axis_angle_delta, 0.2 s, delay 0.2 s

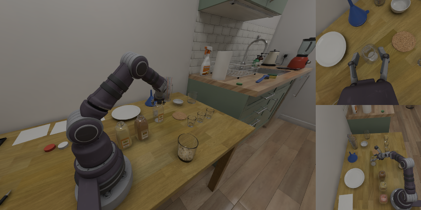R 335 216 871, 31 60 -73, 89 -45 0, 52. Camera 47 -262 1155, 45 76 -47, 86 -51 0

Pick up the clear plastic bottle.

position: 0.0 0.0 0.0; rotation: -0.28 0.10 -0.96 0.1; gripper: 2.6
